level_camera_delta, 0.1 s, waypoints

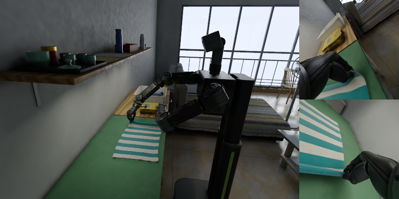R -140 669 1272, -8 100 -5, -68 -9 -73, 0, tips 13 26 105, 18 40 105, 4 36 104, -10 38 102, -23 40 92. L 107 669 1234, 0 100 -2, 11 -2 -99, 0, tips 10 -33 104, 18 -39 105, 2 -46 107, -12 -37 102, -23 -40 92. Base. Camera 1500, 1 35 94, 100 -2 0

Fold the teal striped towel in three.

R491478475499500500501t507545471i496476485m501490494r500500500l500500500 L501477475499500499501t510459471i496524484m503517490r502505497l500500500 B500500500
